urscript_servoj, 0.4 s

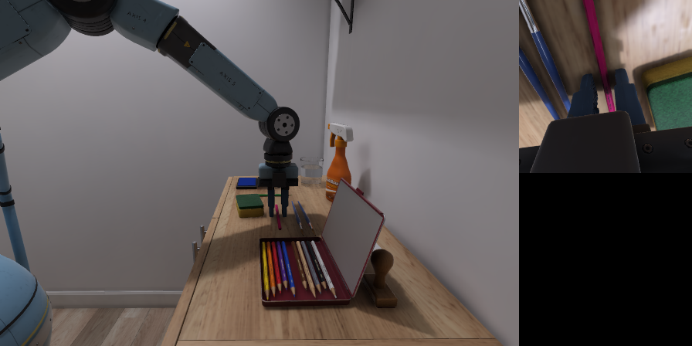R joints -71 51 -8 78 8 52 106, 474 721 13, 0 0 -100, -71 -71 0, 22. Camera 918 214 292, -69 68 -25, 71 71 -1
servoj([-1.2459, 0.8944, -0.1423, 1.3551, 0.1375, 0.8996, 1.8536])
rq_move(196)

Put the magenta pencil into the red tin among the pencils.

servoj([-1.2466, 0.8938, -0.1424, 1.3544, 0.1376, 0.9011, 1.8545])
rq_move(255)
